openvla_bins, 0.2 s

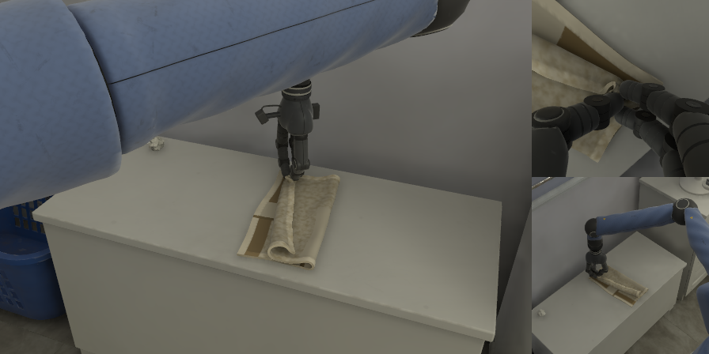R 62 -14 1215, 0 85 53, -25 -51 82, 0, tips 0 -8 175, 15 8 177, -15 4 176. Camera 1120, 0 -85 -53

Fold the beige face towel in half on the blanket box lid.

127 126 127 128 147 140 0 128 128 128 128 128 128 128 128 128
